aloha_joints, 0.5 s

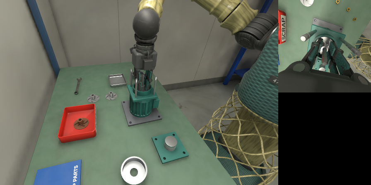R joints 133 49 42 118 -71 -68 -28, 643 -258 915, 0 0 -100, -99 15 0, 23. Torso joints 548. Camera 869 151 1234, -37 -70 -61, -90 43 5
[2.319, 0.858, 0.737, 2.064, -1.238, -1.179, -0.485, 0.21, 0.548]

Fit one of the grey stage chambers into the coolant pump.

[2.358, 0.862, 0.752, 2.059, -1.200, -1.218, -0.499, 0.20, 0.549]
